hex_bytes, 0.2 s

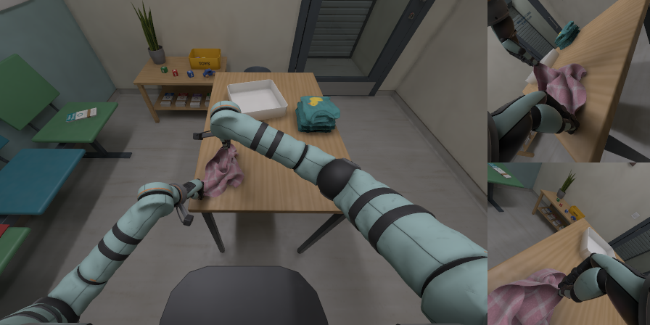R -63 472 430, -4 100 -7, -2 7 100, 0, tips 12 33 105, 18 38 104, 3 39 105. L -149 568 281, 3 100 7, -43 7 -90, 0, tips 11 -39 104, 18 -37 104, 3 -37 105. Base. Head 0 48. Camera 1400, 0 80 60, 100 0 0

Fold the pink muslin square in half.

800800800800800800FFF8008008008008008008008008007FD7FD7DF800800800FEE800800800800800800800800800800800800800800
